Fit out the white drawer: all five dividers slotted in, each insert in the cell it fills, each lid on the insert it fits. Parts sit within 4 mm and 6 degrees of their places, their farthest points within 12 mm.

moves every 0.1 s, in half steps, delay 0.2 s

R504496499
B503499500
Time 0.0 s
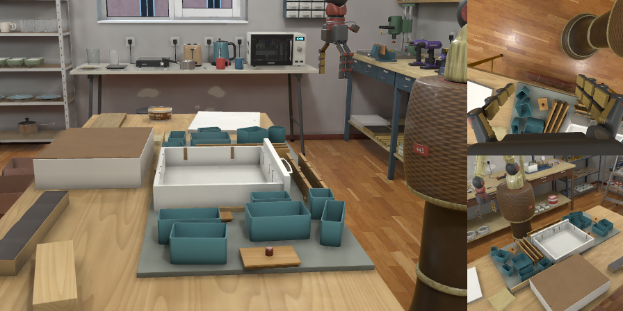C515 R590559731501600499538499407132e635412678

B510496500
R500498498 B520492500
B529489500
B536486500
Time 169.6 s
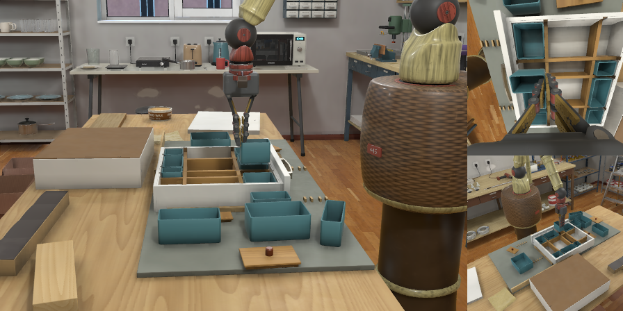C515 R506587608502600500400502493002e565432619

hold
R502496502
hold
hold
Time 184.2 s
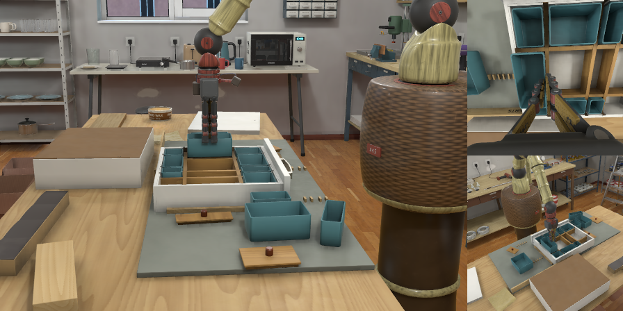C515 R483595646501600501507501400002e551445640

hold
R504496499
hold
hold
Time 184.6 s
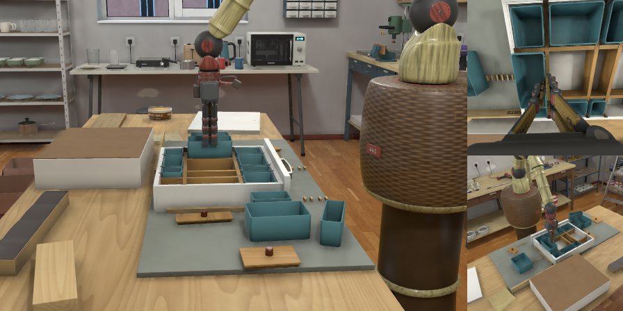C515 R483596646501600501507501400002e551446640

R502508500
R504522497
R504534497
R504536497
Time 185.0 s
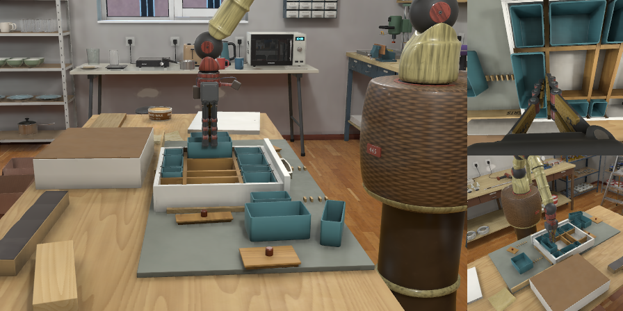C515 R483598646501600501506501400002e550447640

R502528500
R502518500
R504506499
R504500499
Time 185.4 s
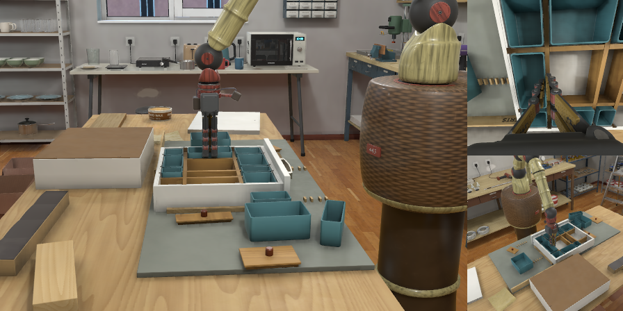C515 R483605646501600501507501400002e548452640

hold
hold
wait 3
R502496500
hold
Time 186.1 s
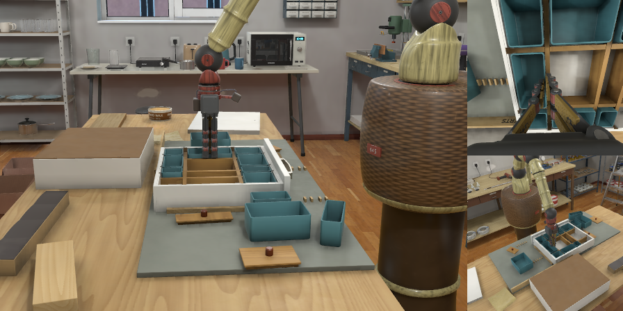C515 R483606646501600501507501400002e547453640

hold
hold
R504496499500500500510
R504496497500500500505
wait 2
R502496500
hold
R502490500
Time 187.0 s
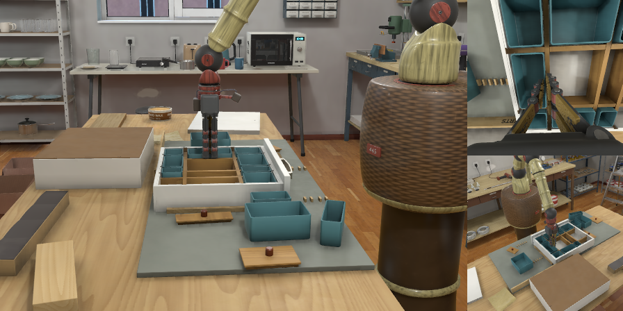C515 R483606646501600501506501400011e547452640

R504474499
R503456510498500500505
R502442538
R500444569
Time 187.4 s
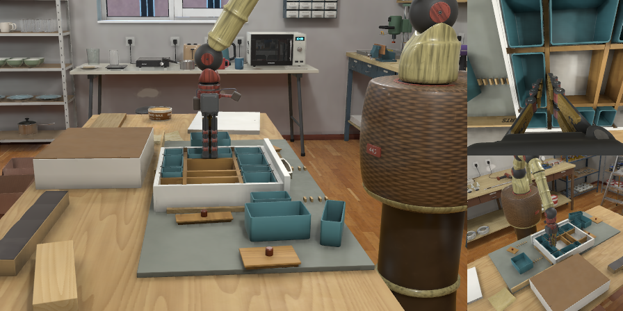C515 R483603646501600501507501400011e549449641

R500460595500500500500
R502482607500498500500
R501494613
R501498613
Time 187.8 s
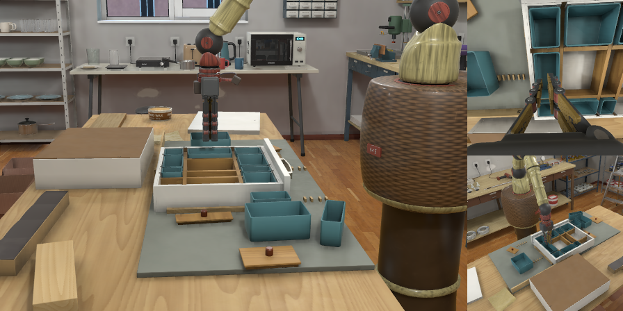C515 R483594662501600499507499400016e552446651

R503504611502498500500
R502510605
R502516595
R500518577
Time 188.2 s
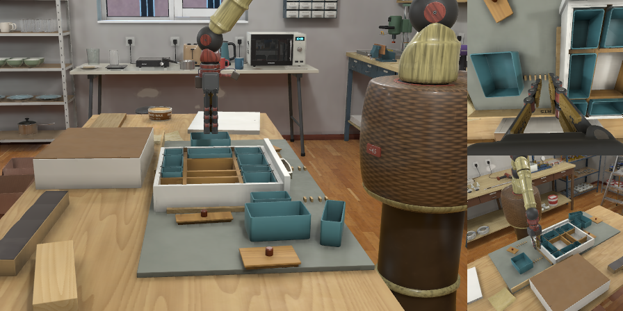C515 R483595685501600499508499400016e552450663

R502518550
R504516526
R503506508
hold
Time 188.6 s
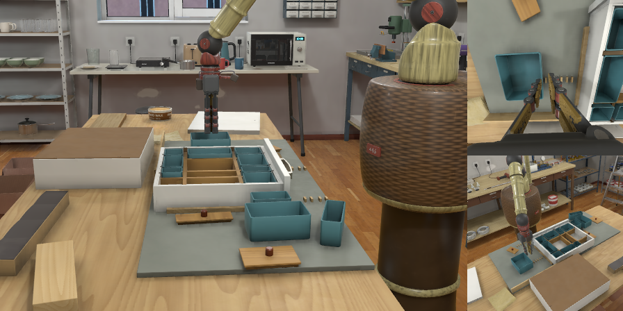C515 R483599700501600499508499400016e551455670

hold
hold
R500506500500498500500
R500516500
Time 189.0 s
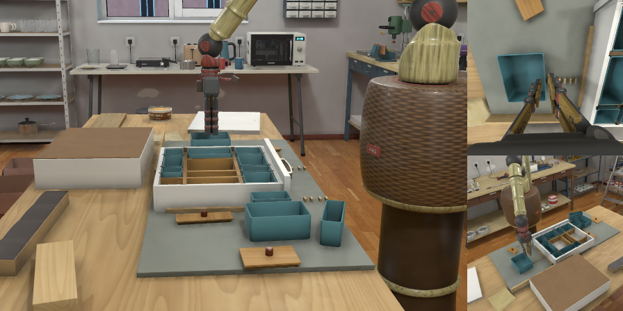C515 R483600700501600500508500400016e551455670

R502524500
R502526500500500502500
R502524500
R502516500
